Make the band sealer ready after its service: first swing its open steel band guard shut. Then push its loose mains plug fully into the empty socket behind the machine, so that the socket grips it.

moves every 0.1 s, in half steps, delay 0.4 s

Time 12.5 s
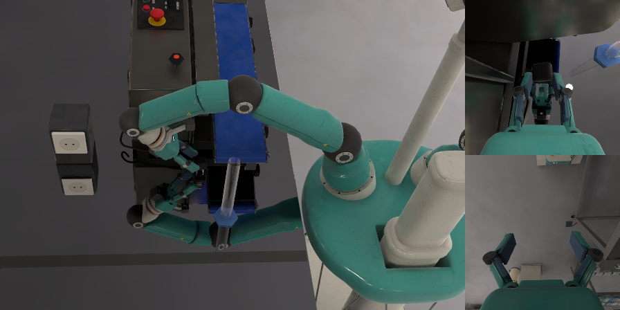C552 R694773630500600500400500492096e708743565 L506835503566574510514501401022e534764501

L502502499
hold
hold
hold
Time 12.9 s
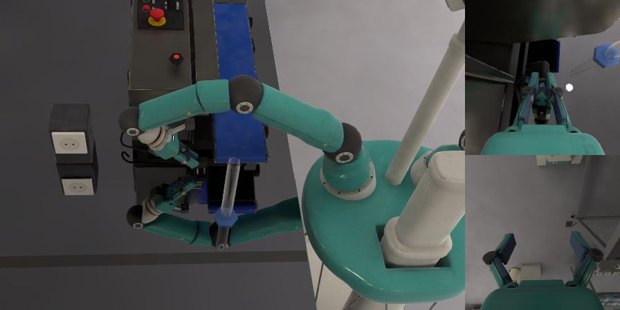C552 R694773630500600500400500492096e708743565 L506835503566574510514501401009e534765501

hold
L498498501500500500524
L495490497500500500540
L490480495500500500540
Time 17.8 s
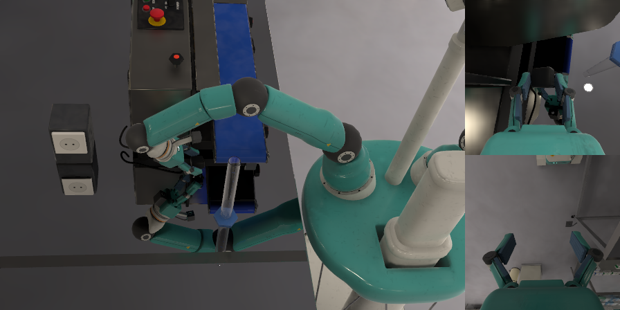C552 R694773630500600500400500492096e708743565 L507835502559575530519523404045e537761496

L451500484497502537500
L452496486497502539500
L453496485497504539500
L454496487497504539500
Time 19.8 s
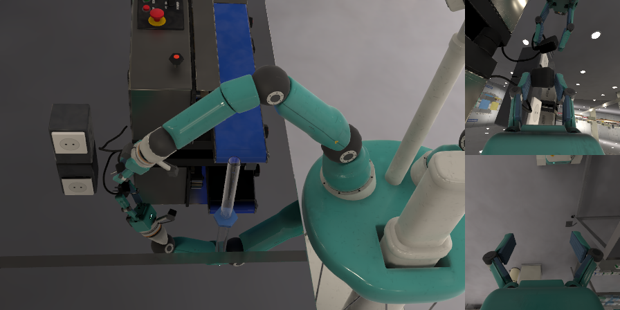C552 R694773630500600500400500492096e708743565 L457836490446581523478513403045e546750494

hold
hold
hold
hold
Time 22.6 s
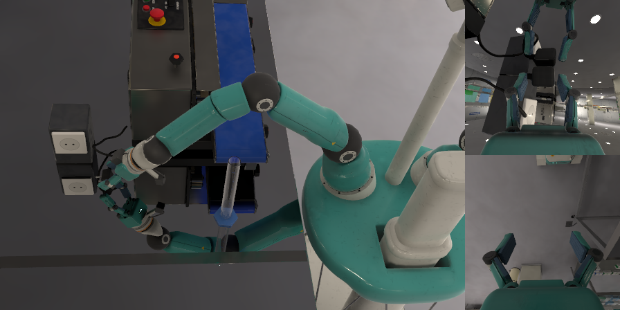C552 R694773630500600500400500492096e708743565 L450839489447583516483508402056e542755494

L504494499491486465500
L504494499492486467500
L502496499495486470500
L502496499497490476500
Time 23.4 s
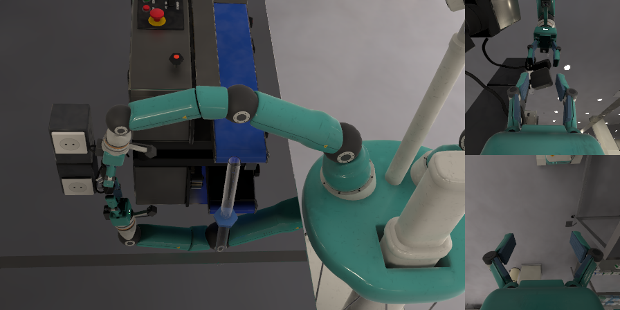C552 R694773630500600500400500492096e708743565 L451838489487599501504501400050e530772497

hold
hold
L500498500500500500460
L500498500500500500460
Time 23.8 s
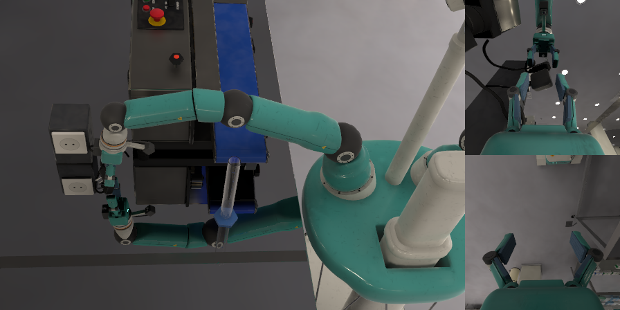C552 R694773630500600500400500492096e708743565 L451838489489599500505501400050e529774497

L500498500500500500460
L500498500500500500460
L500498500500500500490
L500498500500500500490
L500498500500500500490
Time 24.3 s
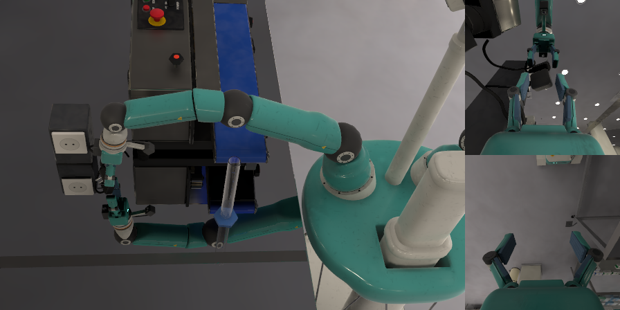C552 R694773630500600500400500492096e708743565 L451838489489599500505501400045e529774497

hold
hold
hold
hold
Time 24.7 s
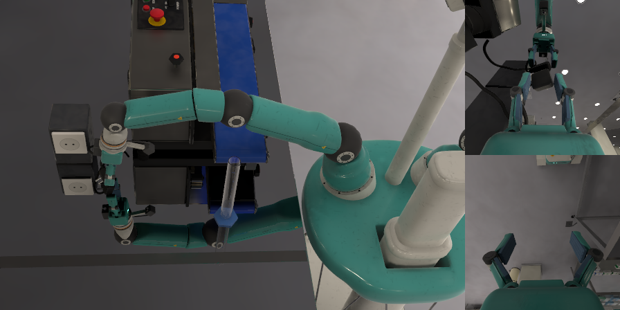C552 R694773630500600500400500492096e708743565 L452838489489599500505501400044e529773497

L509490489
L522484476
L536484461500504500500
L546490452500506500500
L544496453500506500500
L538500461500506500500
L528506470
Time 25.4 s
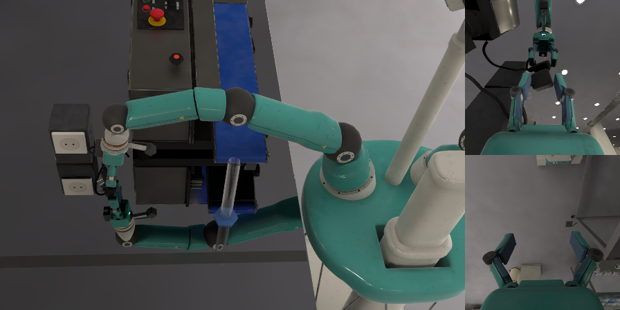C552 R694773630500600500400500492096e708743565 L456836485489599500504501400044e533768496

L521510481
L511508488
hold
hold
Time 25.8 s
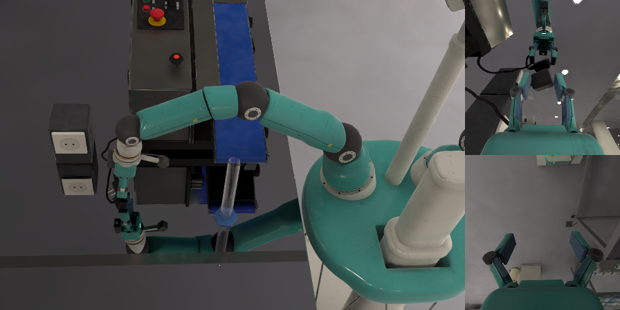C552 R694773630500600500400500492096e708743565 L463836477488599501500501400044e538760493

hold
hold
hold
hold
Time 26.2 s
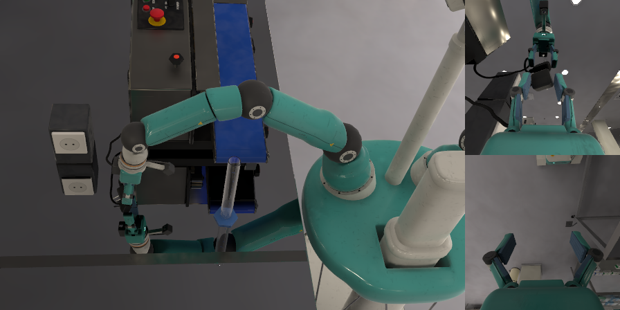C552 R694773630500600500400500492096e708743565 L465838475489599501500501400044e538759492

L499500498
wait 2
L507496489
L514492479
L522492470
L525496465
L523500472
L515504481499500498510
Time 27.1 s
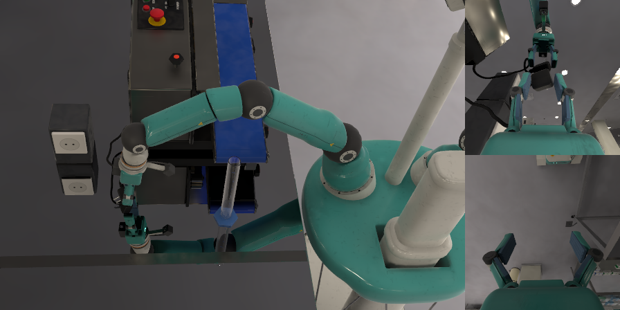C552 R693773630500600500400500492096e708743565 L467837473489599501500501400044e539759492

L507502489
hold
hold
hold
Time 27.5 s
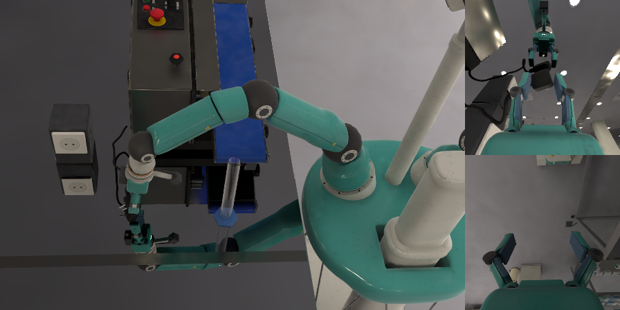C552 R694773630500600500400500492096e708743565 L471838468489599501500501400044e541756490

hold
hold
L503480501502498499500
L501464504505496496497
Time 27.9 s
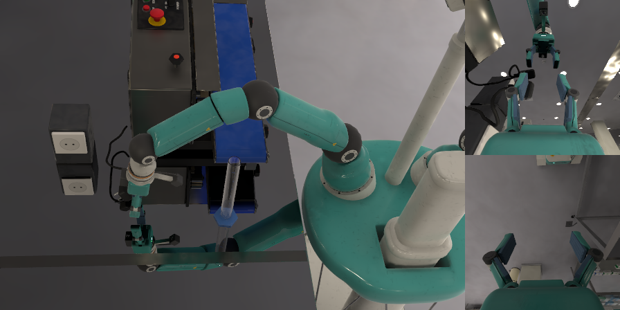C552 R694773630500600500400500492096e708743565 L471838467489599501500500400054e541756490

L493458513508494491500
L481466521509492489500
L473478527510492486500
L472490530512492486500
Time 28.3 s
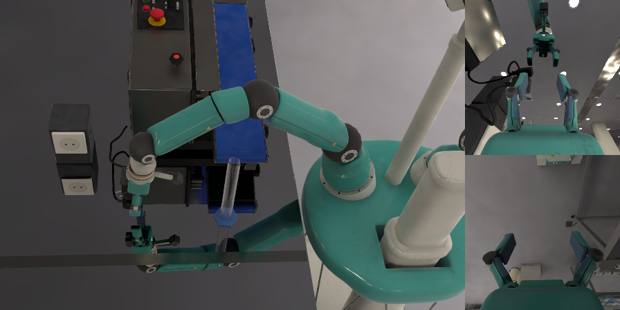C552 R694773630500600500400500492096e708743565 L471833468491600502502503400053e542756490

L474498529510492486500
L479502526507494489500
L488502514505496494500
L497500505
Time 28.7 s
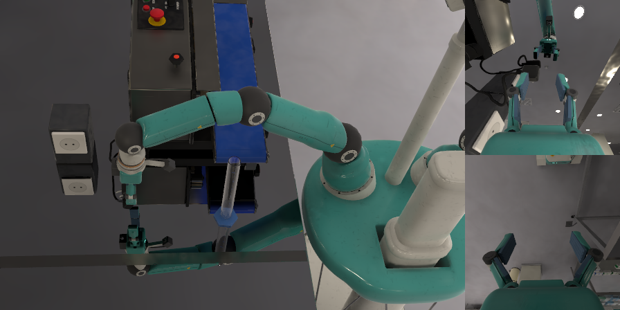C552 R694773630500600500400500492096e708743565 L466829473500600510508510401051e536765488

hold
hold
L503508503503498503500
L508518506506496506500
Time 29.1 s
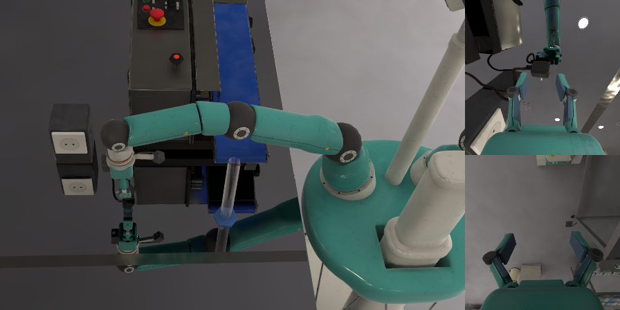C552 R694773630500600500400500492096e708743565 L464830476504599512511512401051e531774488

L511520507506496506500
L508520506504498505500
L504520505
L501516502
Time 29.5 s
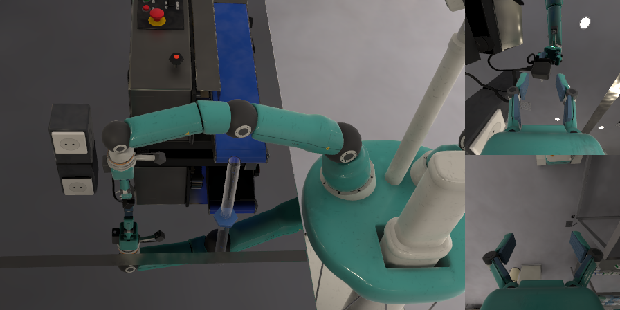C552 R693773630500600500400500492096e708743565 L465832477502599515512514402051e533770488

hold
L500502500
hold
hold
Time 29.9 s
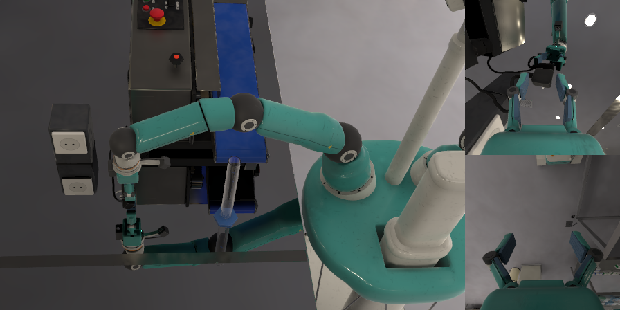C552 R694773630500600500400500492096e708743565 L466837478499599516513516402051e534767489

L500498500500500500460
L500496500500500500460
L500496500500500500460
hold
L501498497500500500460
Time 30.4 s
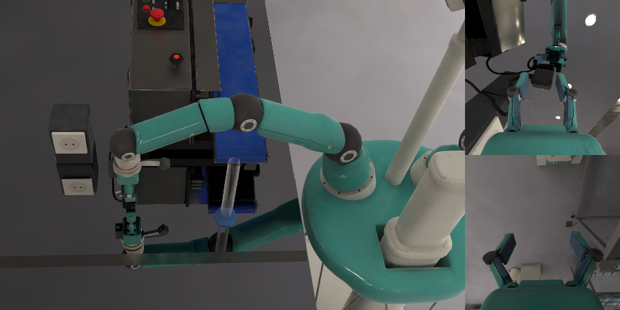C552 R694773630500600500400500492096e708743565 L466837478499599516513516402051e534767489

L499498498500500500490
L499498498500500500490
L500498500500500500490
hold
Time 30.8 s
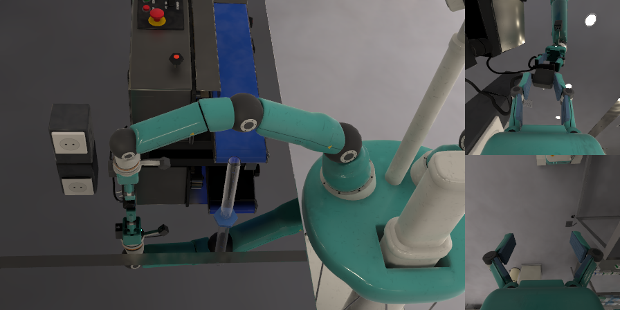C552 R694773630500600500400500492096e708743565 L466837478499599516513516402041e534767489

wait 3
L496496499497504503500
L490492501490510509500
L484488503484514516500
L480484502479518519500
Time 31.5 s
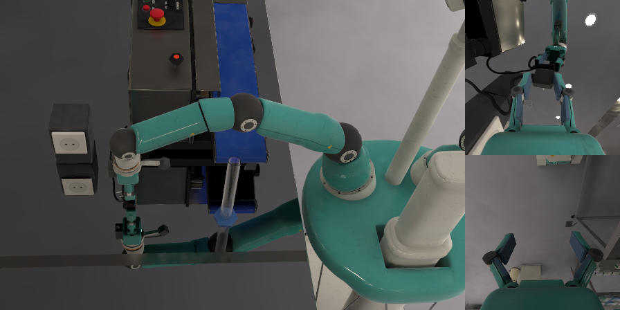C552 R694773630500600500400500492096e708743565 L466837478499599516513516402041e534767489

L477482501479522521500
L478484503479522521500
L480486502479522519500
L480486502479522519500
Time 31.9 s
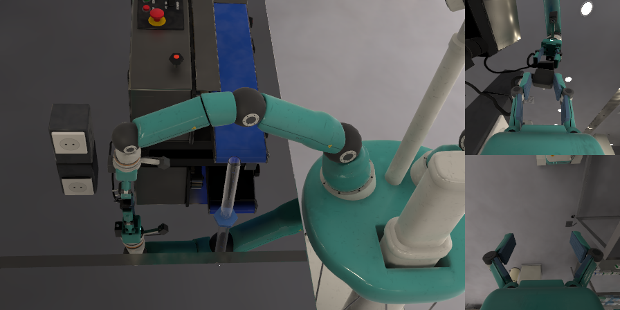C552 R694773630500600500400500492096e708743565 L463835478491599506502506400041e536763492

L479486500481522519500
L482488502481522519500
L482488502482522516500
L484488501482522516500
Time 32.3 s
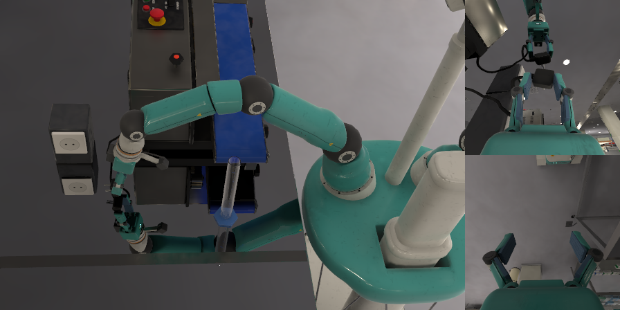C552 R694773630500600500400500492096e708743565 L458833479476597494486490402041e540757496

L484490501482522516500
L484492501482522516500
L484490501484522516500
L484492501484522516500
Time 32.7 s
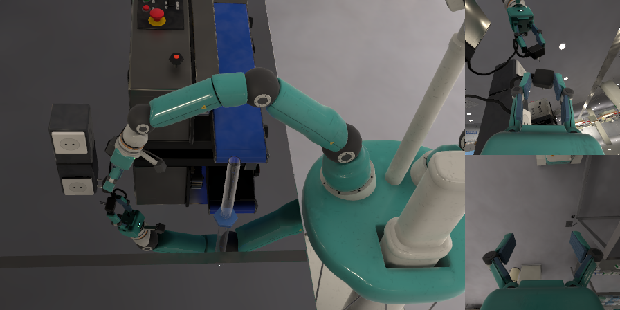C552 R694773630500600500400500492096e708743565 L454831479463592486472474407041e543753498

L484492501483522514500
L484492501483522514500
L486492502486522515500
L486492502486522515500
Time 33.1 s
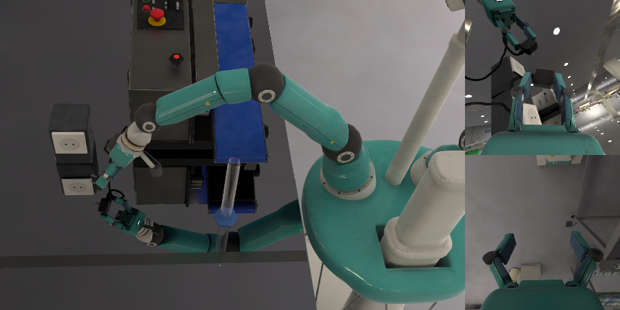C552 R694773630500600500400500492096e708743565 L450829480450585482461460417041e545751499

L485492500485522513500
L485494500485522513500
L485494500485522513500
L486494502486522515500
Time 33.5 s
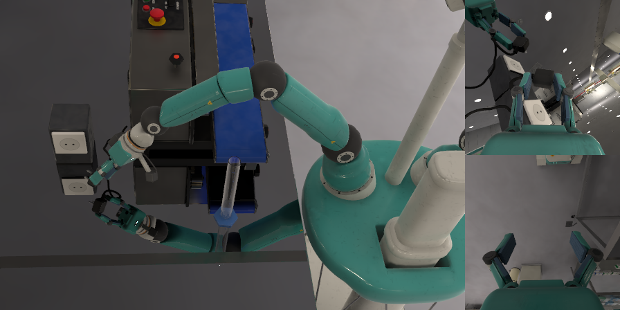C552 R694773630500600500400500492096e708743565 L447828480437576482453445431041e546750499

L486494502486522515500
L484494501486522515500
L484494503485522513500
L486494502488522514500
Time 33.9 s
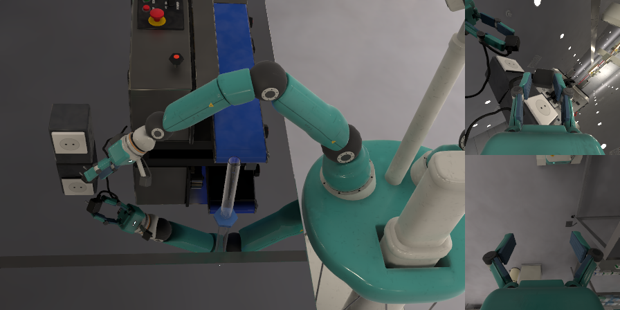C552 R694773630500600500400500492096e708743565 L444827481428567486449433446041e546750499

L486492502488522514500
L484494503488522514500
L485494505488522514500
L485494505488524516500
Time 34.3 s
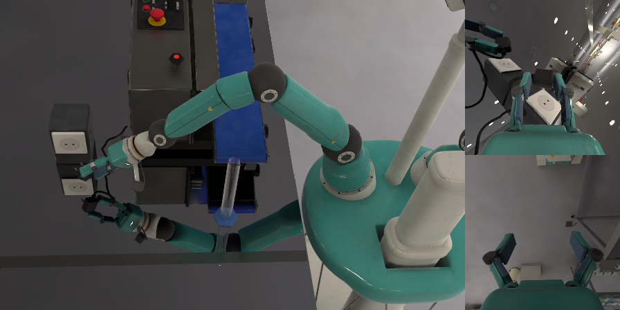C552 R694773630500600500400500492096e708743565 L441827482420559491448424460041e545751498

L485492505488524516500
L485492505489524518500
L483492507489524518500
L483492507489524518500
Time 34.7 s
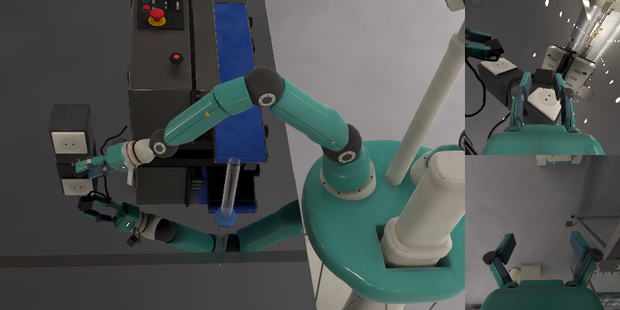C552 R694773630500600500400500492096e708743565 L437826483414550500451416475041e543753496

L483490507489524518500
L483492507488524521500
L485492507490524520500
L485492507491522519500
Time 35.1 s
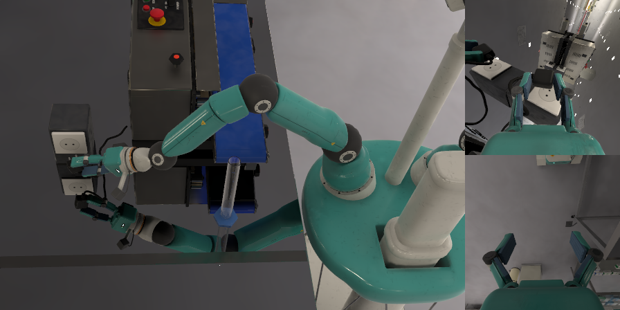C552 R694773630500600500400500492096e708743565 L434825484409539512459409491041e541756493

L489492506493518517500
L493494504493512513500
hold
hold
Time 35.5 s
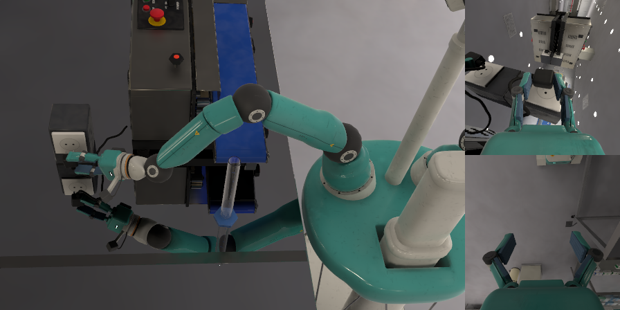C552 R694773630500600500400500492096e708743565 L430823486408527527474404505041e537762490

hold
L500496508498502501500
L498494515
L499494517498502501500
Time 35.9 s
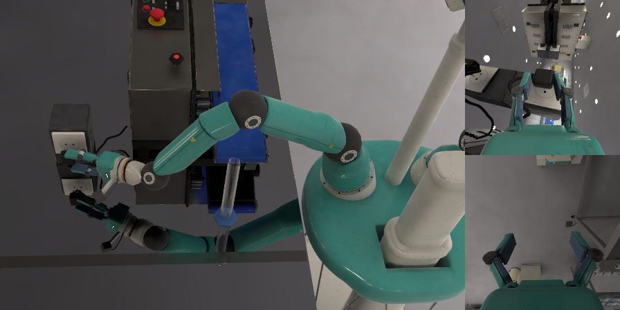C552 R694773630500600500400500492096e708743565 L430823487408524530478403508041e536764488

L499496517
L498496515
L498498515
L499498511
hold
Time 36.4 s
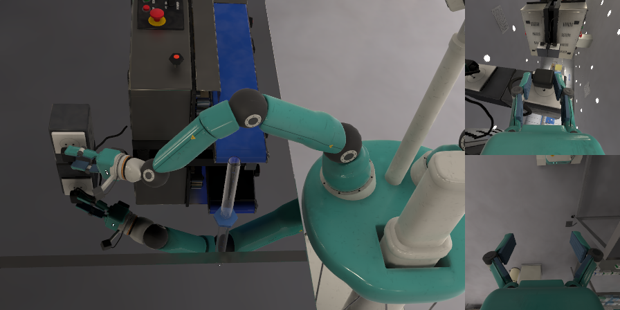C552 R694773630500600500400500492096e708743565 L430823489408524531478403510041e536763490

hold
L499498511
L498498515
L500498519
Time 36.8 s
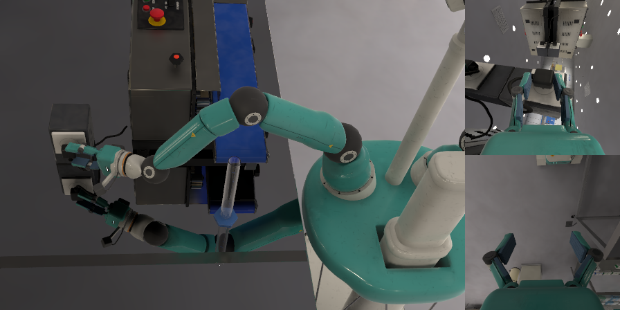C552 R694773629500600500400500492096e708743565 L429822491408524530478403510041e536763491

L500498519
L500498519
L498498521
L499498523
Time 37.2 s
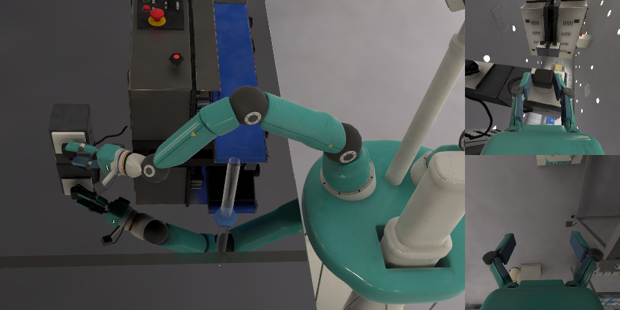C552 R694773629500600500400500492096e708743565 L429822493408524530478403510041e536763491

L498498526
L498498528
L498498528
L497498530
